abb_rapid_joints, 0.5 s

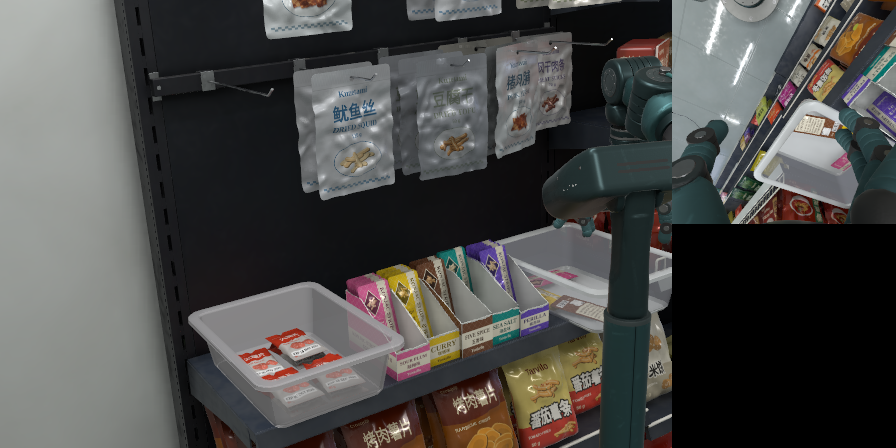R joints -23 2 72 0 106 -53, 377 149 1333, 2 1 -100, 25 97 1, 103, tips 0 -63 145, 35 102 129, 12 58 147, -12 58 147, -35 102 129. Camera -968 250 1785, 91 27 -31, 26 -96 -7
MoveAbsJ [-22.6,1.5,71.9,-0.3,105.7,-52.7], vmax, fine, tool0;
g_MoveTo 102.8;
Set_thumb [0.0,-63.0,144.9];
Set_index [34.5,102.2,128.9];
Set_middle [11.5,58.0,146.7];
Set_ring [-11.5,58.0,146.7];
Set_little [-34.5,102.2,128.9];

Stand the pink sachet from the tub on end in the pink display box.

MoveAbsJ [-22.6,5.3,68.8,0.3,103.1,-31.2], vmax, fine, tool0;
g_MoveTo 70.4;
Set_thumb [0.0,-49.8,144.3];
Set_middle [11.5,36.4,146.6];
Set_ring [-11.5,36.4,146.6];
